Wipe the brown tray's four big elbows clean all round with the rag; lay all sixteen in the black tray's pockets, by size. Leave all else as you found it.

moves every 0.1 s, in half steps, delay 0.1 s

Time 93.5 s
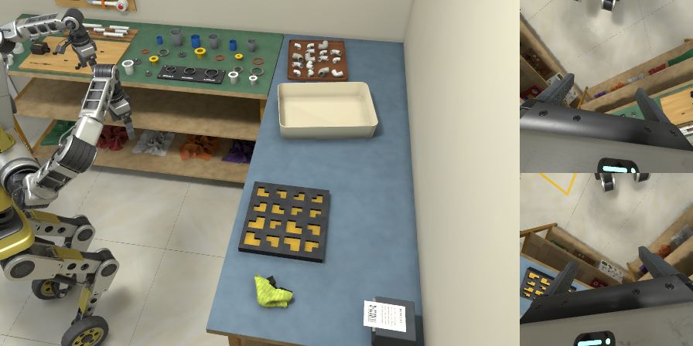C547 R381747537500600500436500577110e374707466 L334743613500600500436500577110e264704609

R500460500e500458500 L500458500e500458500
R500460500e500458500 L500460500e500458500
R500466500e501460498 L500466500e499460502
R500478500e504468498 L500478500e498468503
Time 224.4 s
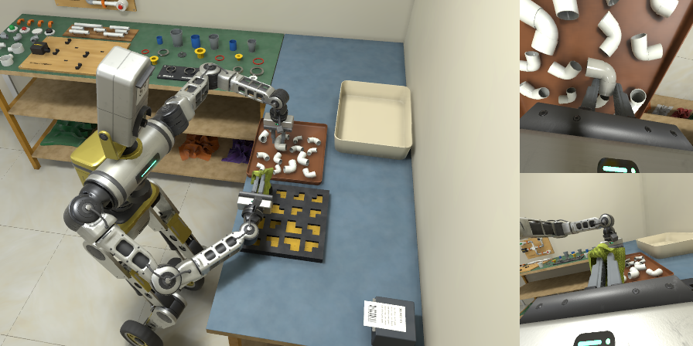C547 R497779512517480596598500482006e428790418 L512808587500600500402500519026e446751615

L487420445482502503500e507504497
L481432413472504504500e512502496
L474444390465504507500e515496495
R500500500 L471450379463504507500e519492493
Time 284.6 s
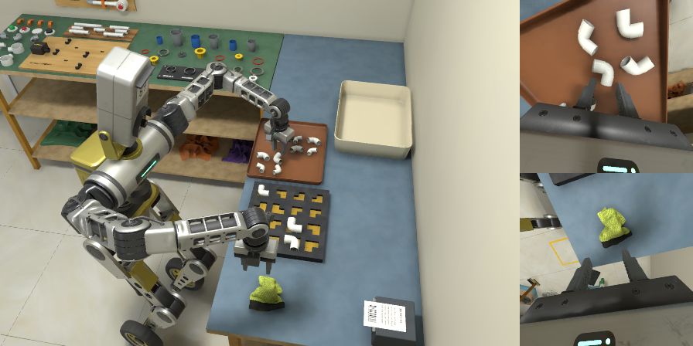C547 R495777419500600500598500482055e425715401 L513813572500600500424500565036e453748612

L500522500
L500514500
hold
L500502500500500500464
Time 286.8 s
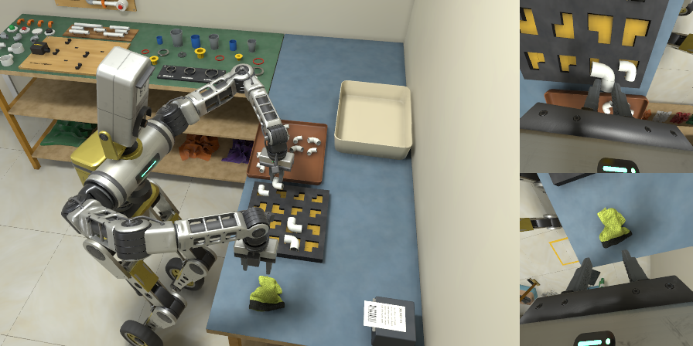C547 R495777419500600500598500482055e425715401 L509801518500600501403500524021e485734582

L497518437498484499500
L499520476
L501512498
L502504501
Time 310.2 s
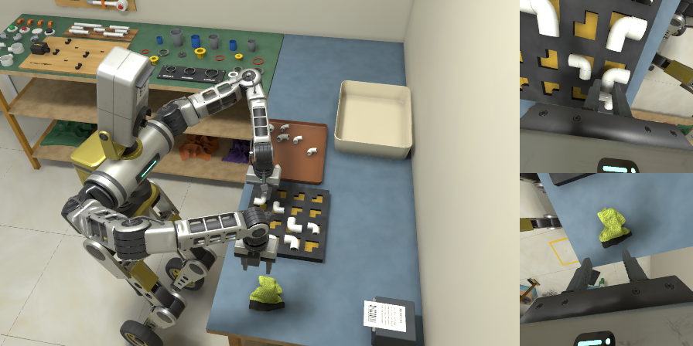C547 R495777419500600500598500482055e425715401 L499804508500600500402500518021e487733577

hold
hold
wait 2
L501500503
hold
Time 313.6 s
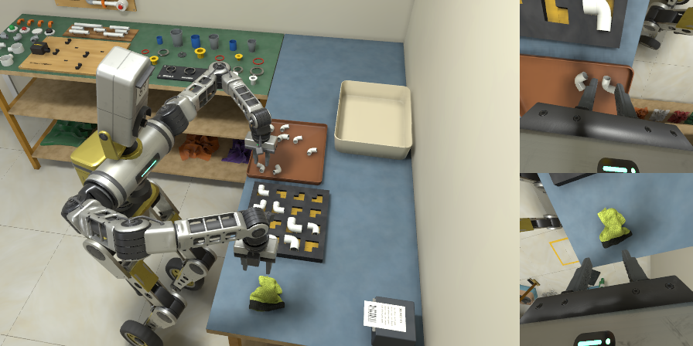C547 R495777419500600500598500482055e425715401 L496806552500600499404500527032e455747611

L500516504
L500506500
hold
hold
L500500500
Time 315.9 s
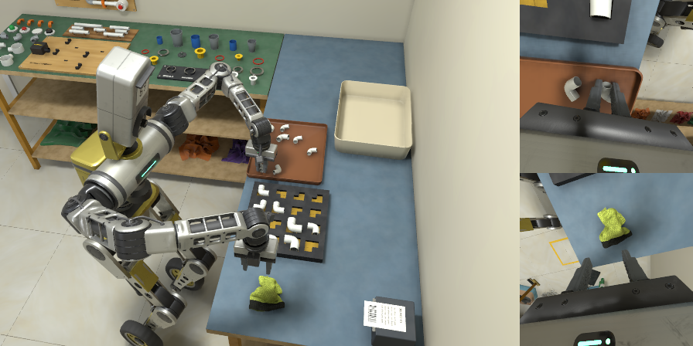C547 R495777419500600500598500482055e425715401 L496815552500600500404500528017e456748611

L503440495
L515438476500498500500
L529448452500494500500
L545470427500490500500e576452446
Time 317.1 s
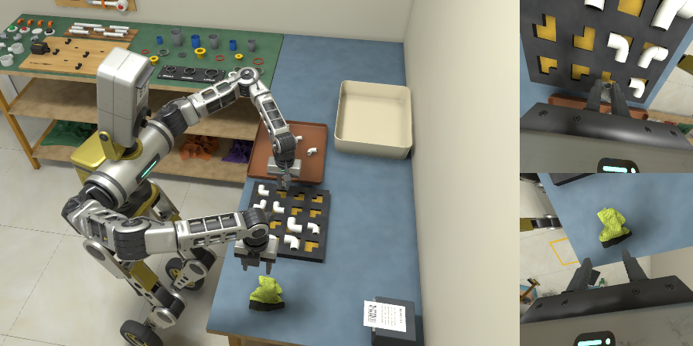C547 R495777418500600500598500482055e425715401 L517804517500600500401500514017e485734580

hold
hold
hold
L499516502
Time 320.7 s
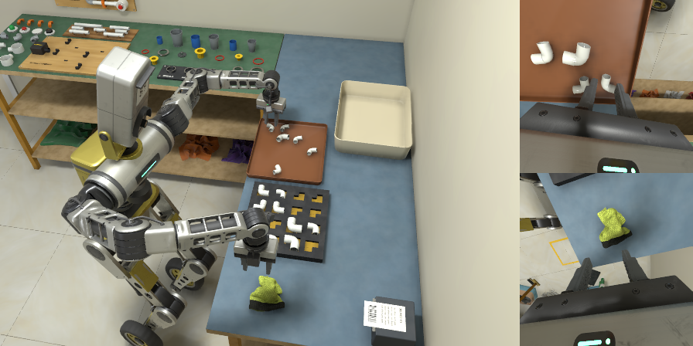C547 R495777419500600500598500482055e425715401 L505808611500600500406500533032e434759618

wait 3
L500514500
L500530500500498500500
L500536500
L500530500
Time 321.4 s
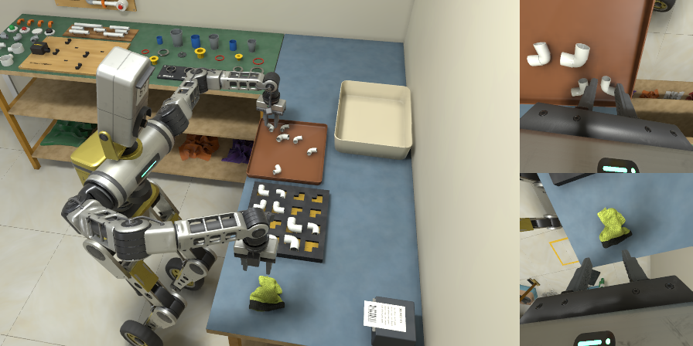C547 R495777419500600500598500482055e425715401 L505812611500600500405500532032e434758618

L500522500500498500500
L500514500e501508498
L502508501
L502502501500500500468
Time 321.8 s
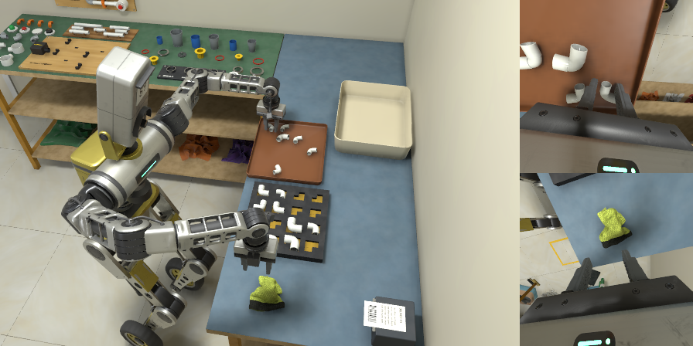C547 R495777419500600500598500482055e425715401 L505817611500600500405500531032e434759617

L500500500
hold
hold
L500498500
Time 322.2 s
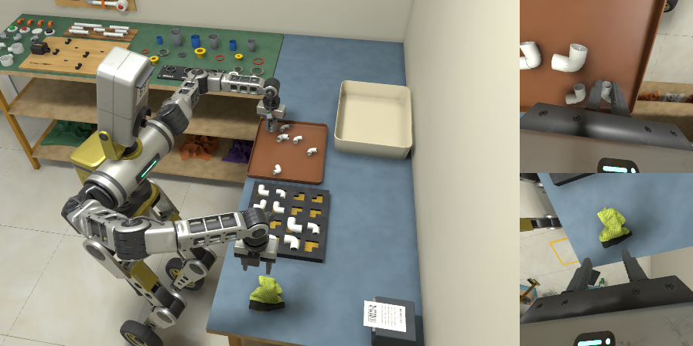C547 R495777419500600500598500482055e425715401 L505817611499600500405499531017e434759617

L500488500
L500474500
L499452497
L503436492500504500500
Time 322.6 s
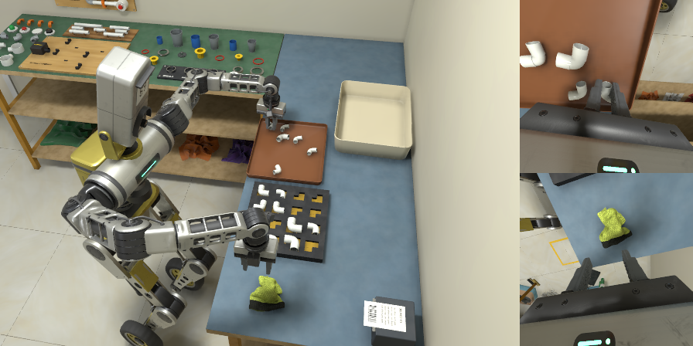C547 R495777419500600500598500482055e425715401 L505811611500600500405500531017e434759618

L509438463500516500500
L518452429500530500500e531490496
L525474403500540500500e545486492
L526492389500546500500
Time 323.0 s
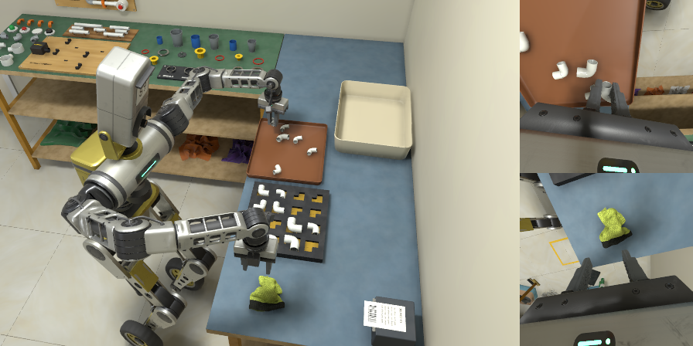C547 R495777418500600500598500482055e425715401 L509801598500600501413500549017e440756617

L525500384499548502500
L528500383497550501500
L529502381498550499500
L529500381498548499500
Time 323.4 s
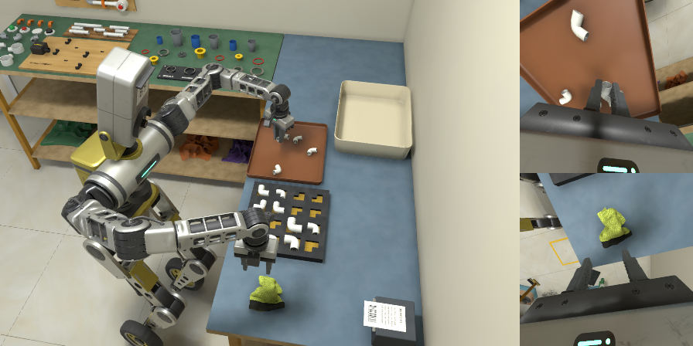C547 R495777419500600500598500482055e425715401 L514801572500600500437500577017e454748612

L528500383500548500500
L529500384500550500500e581456442
L529500384498550499500e579458433
L529498384498548499500e574464426
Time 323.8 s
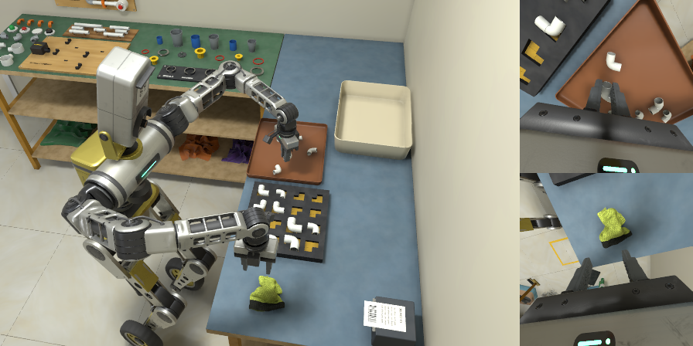C547 R495777419500600500598500482055e425715401 L520801547500600501469499595017e472739599

L526500385498548499500e569472418
L526500385498548499500e562478414
L525506395498544499500e555488414
L522514410500536500500e543496423
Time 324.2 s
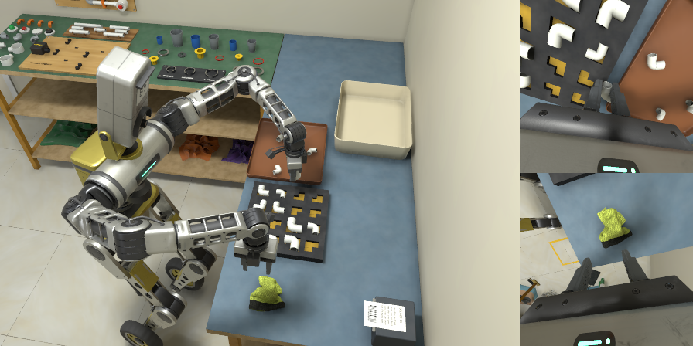C547 R495777418500600500598500482055e425715401 L526801523500600500504500600017e485734581

L512518446500522500500e525502452
L505518480
L501510498498502499500
hold
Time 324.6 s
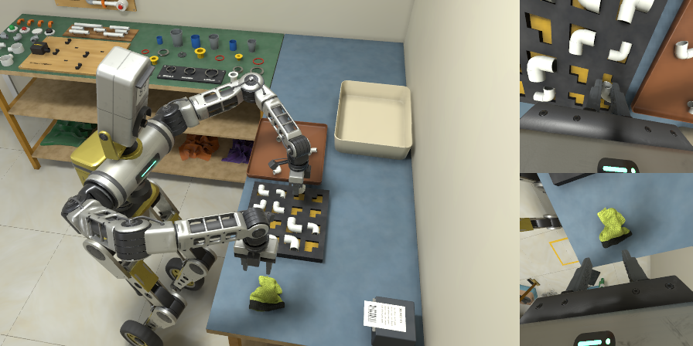C547 R495777419500600500598500482055e425715401 L527805515500600500514500599017e489735574

hold
L500516500
L500530500
L501536503
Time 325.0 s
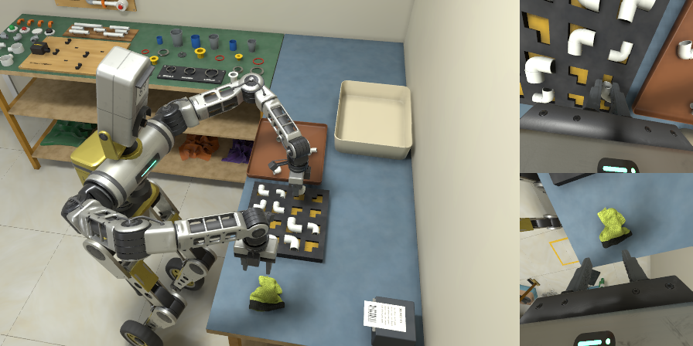C547 R495777419500600500598500482055e425715401 L527808515500600500514500599017e489736574

L502532501
L500524500
L500516500
hold
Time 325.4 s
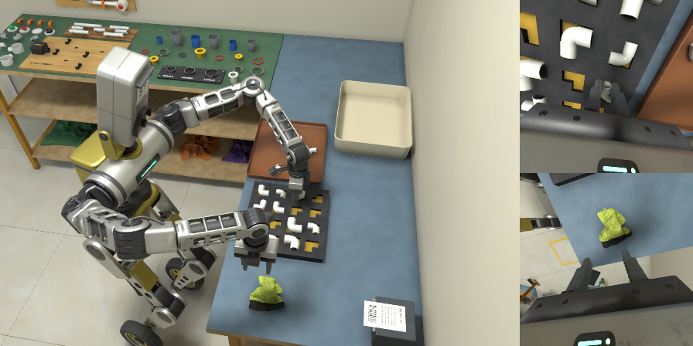C547 R495777419500600500598500482055e425715401 L527813516500600500514500599017e490738574

L500504500500498500510
L500502500500500500508
L500502500500500500500
hold
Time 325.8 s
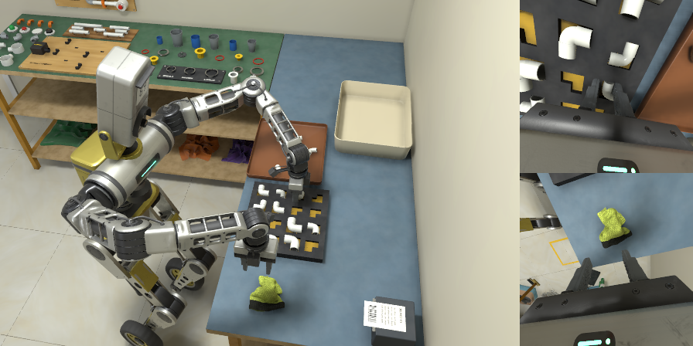C547 R495777419500600500598500482055e425715401 L527814516500600500514500599025e490739574

L500498500
L500486500
L499470502500498500512
L497448517500492500500
L494438536500484500500
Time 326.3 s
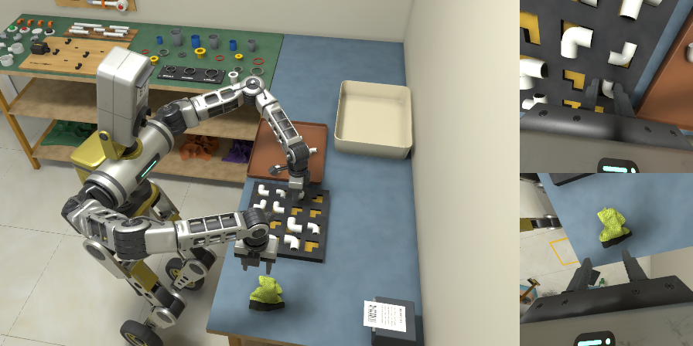C547 R495777418500600500598500482055e425715401 L527809516500600500512500599037e488737576

L487456574500468500500
L480484608500452500500e449504583
L477498625500444500500e433510593
L477500625499444502500
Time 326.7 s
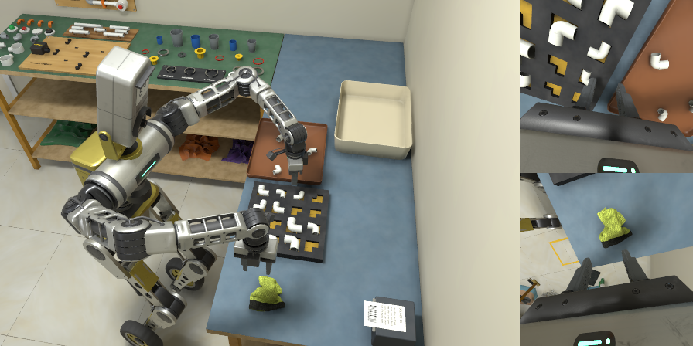C547 R495777419500600500598500482055e425715401 L524802534501600500485500599037e478736593

L477500625499444502500
L479502626502444501500
L479500626502444501500
L477500625502444501500
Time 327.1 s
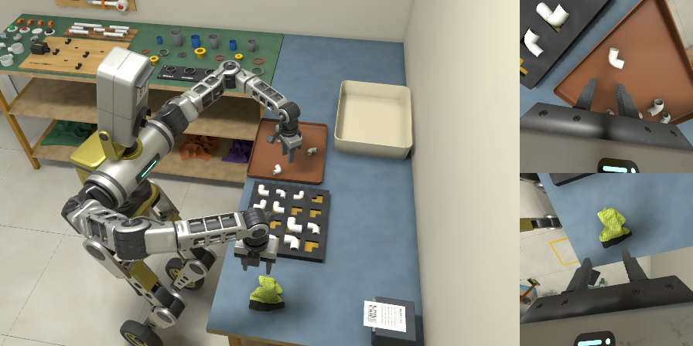C547 R495777419500600500598500482055e425715401 L520802561500600500446500584037e461744608

L477500625502444501500
L479504621500446500500
L483516604501454498500
L486530580503464499500e462524512
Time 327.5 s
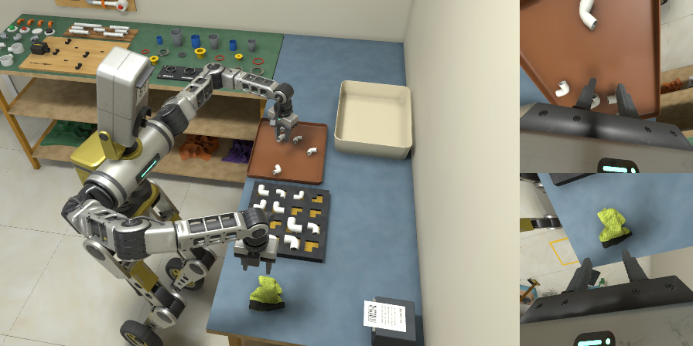C547 R495777419500600500598500482055e425715401 L515802587500600499416501555037e447752615

L492530544502480501500e481518505
L497524517
L501514503
hold
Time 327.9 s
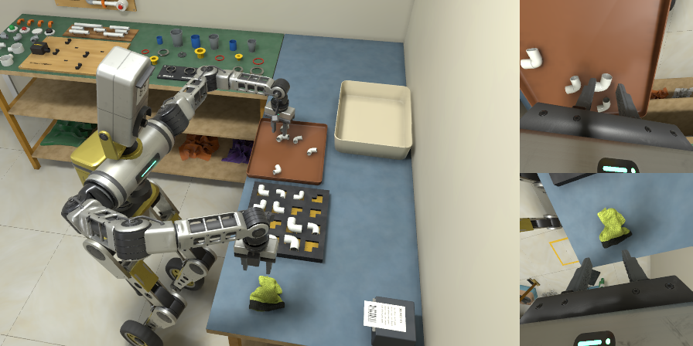C547 R495777419500600500598500482055e425715401 L513808596500600500410500544037e444754616

L501500498500500500500
hold
L500500500
L500512500
L502526501500498500500
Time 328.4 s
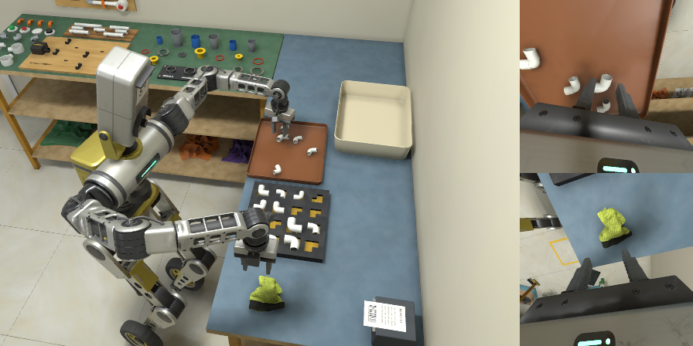C547 R495777419500600500598500482055e425715401 L513809596500600500410500544037e444754616

L502532501
L500530500
L500522500
L500514500
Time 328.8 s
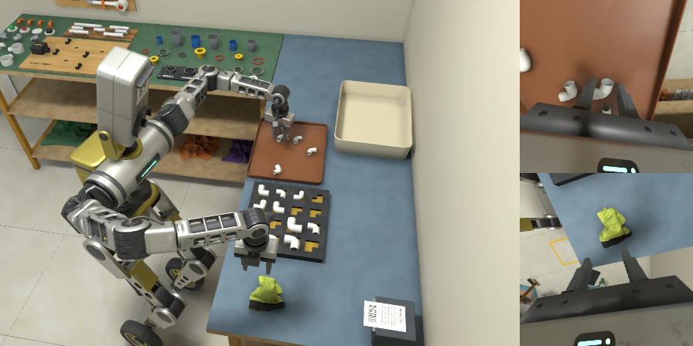C547 R495777419500600500598500482055e425715401 L514815596500600500410500543037e445753615

L500506500
L500502500500500500463
hold
hold
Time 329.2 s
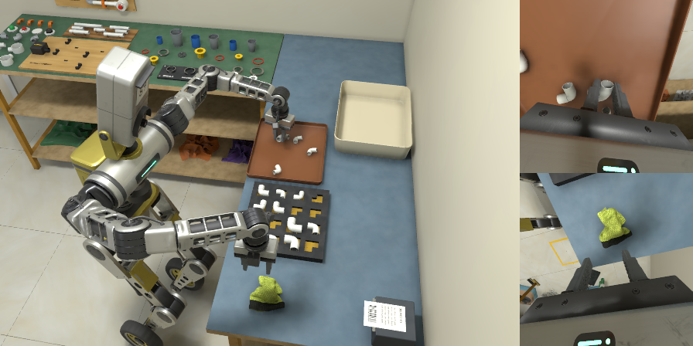C547 R495777419500600500598500482055e425715401 L514816596500600500410500543021e445753615

hold
hold
L498488499
L498474499
L500452500
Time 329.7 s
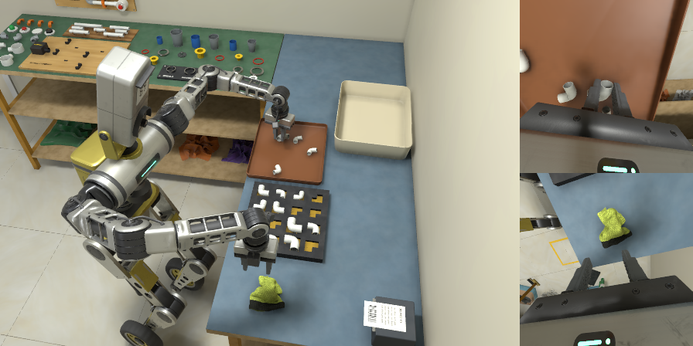C547 R495777419500600500598500482055e425715401 L514814596500600500410500543021e444753616

L503436492
L507438462500498500500
L512452427500496500500
L516474402500494500500
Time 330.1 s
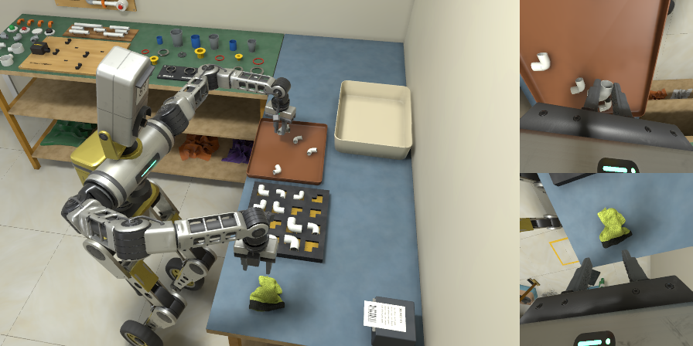C547 R495777419500600500598500482055e425715401 L515801588500600500409500542021e448751614

L517492388500494500500
L520500383500494500500
L520502381500494500500
L520500381500492500500
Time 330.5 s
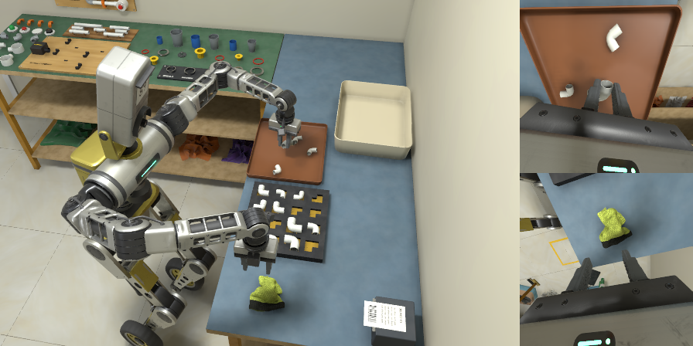C547 R495777419500600500598500482055e425715401 L519800563500600501407500537021e462744607

L520500381498492499500e572458441
L519500382498494499500e569460434
L520498383498494499500e568466424
L519500382497492501500
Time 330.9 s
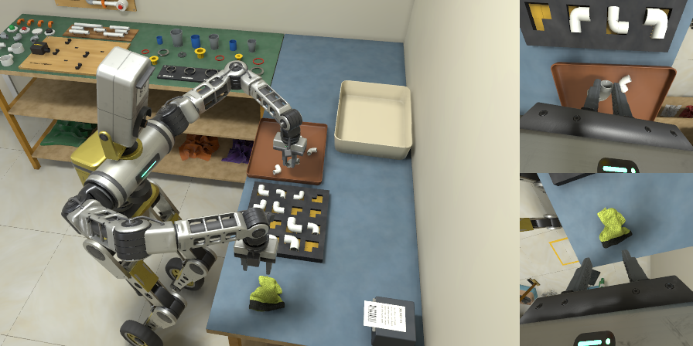C547 R495777419500600500598500482055e425715401 L523800538500600501405500533021e478736593

L521500382498492499500
L521500382500494500500
L519500382500494500500
L519498382498494499500
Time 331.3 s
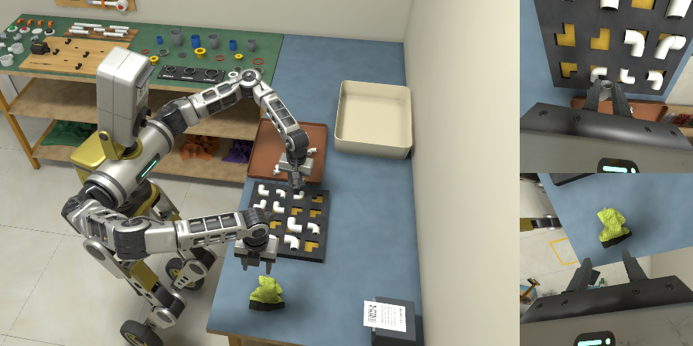C547 R495777419500600500598500482055e425715401 L527800512499600501404499527021e489733572

L520498383498494499500
L520500383500494500500e522496384
L521500382501492498500e514502379
L520498381499492497500e505512378
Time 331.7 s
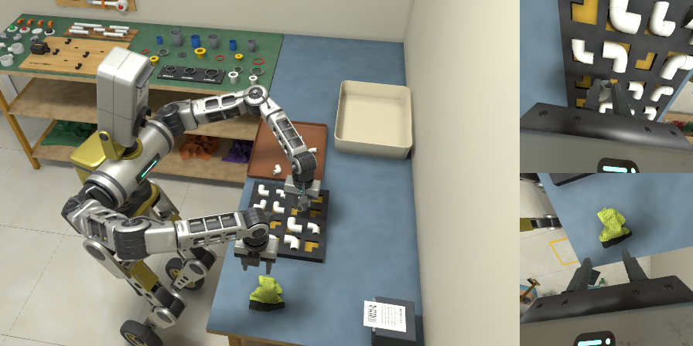C547 R495777419500600500598500482055e425715401 L531800486500600501402499522021e494733547

L518502384498494499500
L518508394498496499500
L515514411501496498500
L510518445
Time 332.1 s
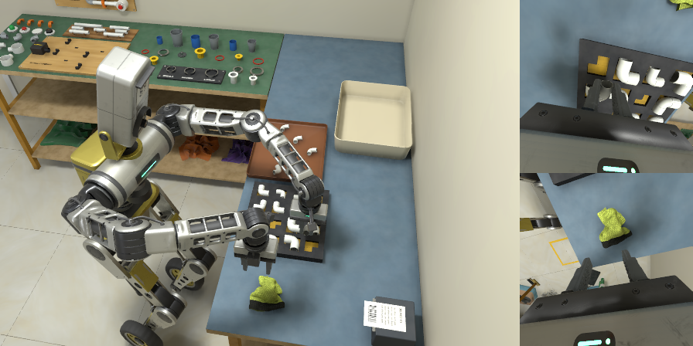C547 R495777418500600500598500482055e425715401 L534802464499600500402499518021e491739520

L505518480
L504512500498500499500
hold
hold
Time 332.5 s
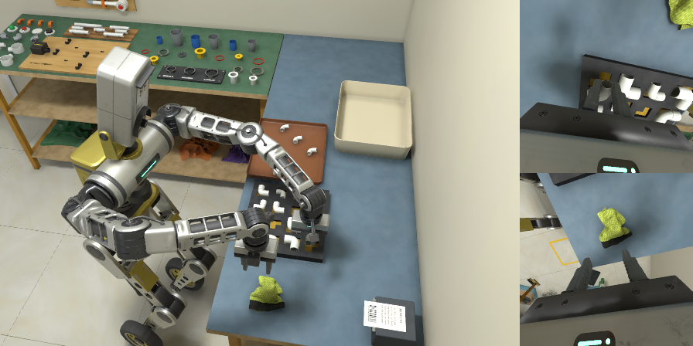C547 R495777419500600500598500482055e425715401 L535805461500600500402500518021e490741517

hold
L500514500
L500528500
L500536500
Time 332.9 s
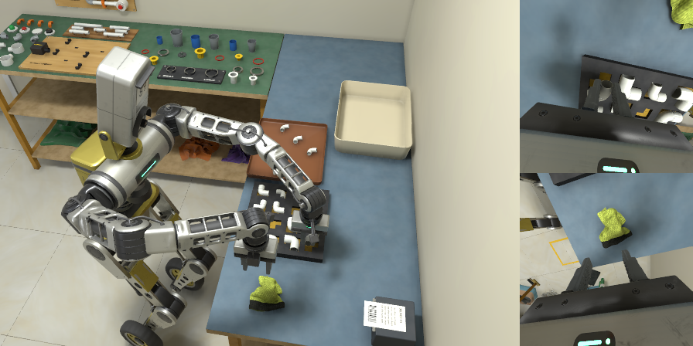C547 R495777419500600500598500482055e425715401 L535807461500600500402500518021e490743516

L500532500
L500524500
L500514500
L500508500
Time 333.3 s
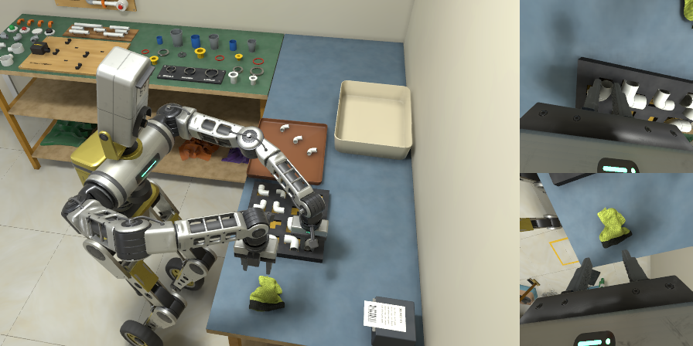C547 R495777419500600500598500482055e425715401 L535812461500600500402500518021e490746516

L500504500500500500510
L501502503500500500508
hold
L500500500
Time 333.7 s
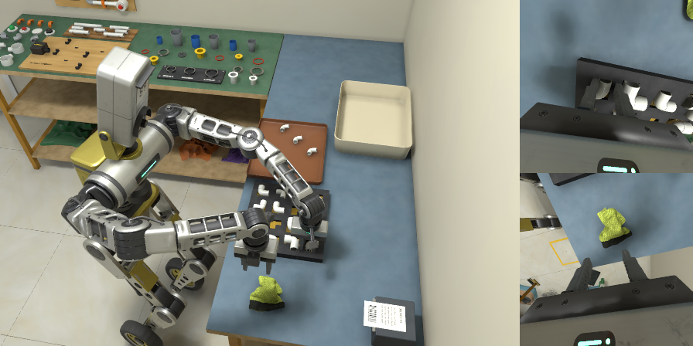C547 R495777419500600500598500482055e425715401 L535813461500600500402500518029e490746516

L500498500
L500488500
L499474502500498500503
L496454510
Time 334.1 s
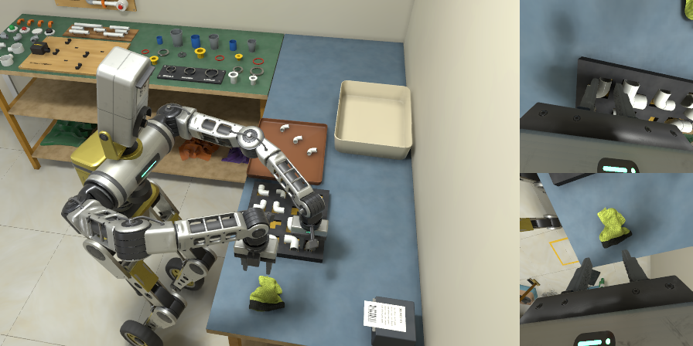C547 R495777419500600500598500482055e425715401 L535810461500600500402500517032e490744517

L493440526500496500500
L486454562500488500500
L477480594499482502500
L474498611499480502500
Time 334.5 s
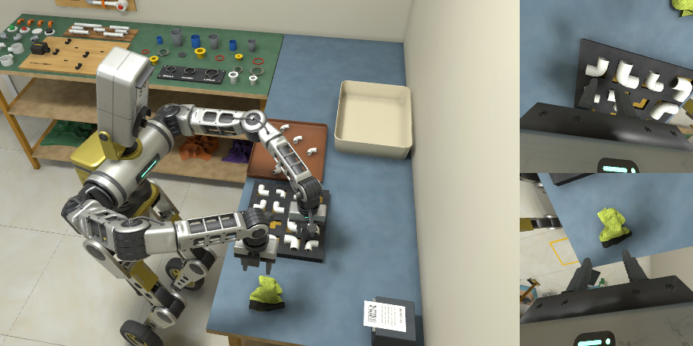C547 R495777418500600500598500482055e425715401 L532801473501600500400501510032e494736534

L472500614502478501500e500472622
L469500615502478501500e489474618
L469502615499478502500
L470502618499478502500
